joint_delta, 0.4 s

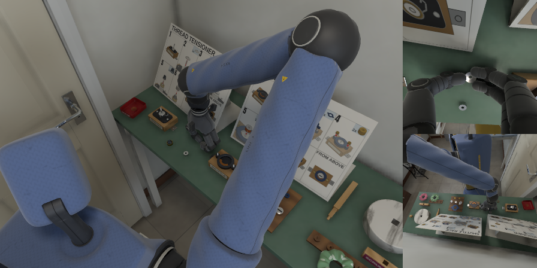R joints 136 12 -128 121 -46 26 -57, 607 14 3, 1 0 -100, -33 -94 0, 9, tips 0 -19 159, 15 10 160, -15 16 160. Torso joints 456. Base. Camera -47 -351 930, 57 32 -76, 42 -90 -6

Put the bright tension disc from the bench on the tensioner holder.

R520503503497499523498491t500502499i500498499m500497499 B500500500
